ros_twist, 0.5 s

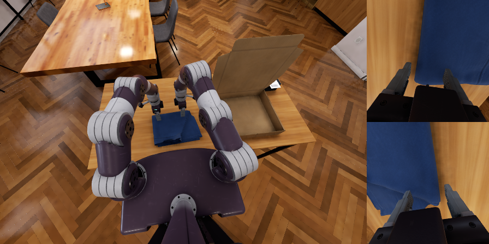R 490 -69 55, -15 -1 -99, 99 4 -15, 70. L 483 97 53, -15 0 -99, -99 -3 15, 71. Base. Camera 7 -9 838, 45 -7 -89, -14 -99 0

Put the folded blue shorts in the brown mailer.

right_twist: {linear: {x: -0.007, y: 0.000, z: -0.050}, angular: {x: 0.00, y: 0.00, z: 0.00}}
right_gripper: {position: 0.070}
left_twist: {linear: {x: -0.005, y: -0.003, z: -0.049}, angular: {x: 0.00, y: 0.00, z: 0.00}}
left_gripper: {position: 0.071}
cmd_vel: {linear: {x: 0.000, y: 0.000}, angular: {z: 0.000}}
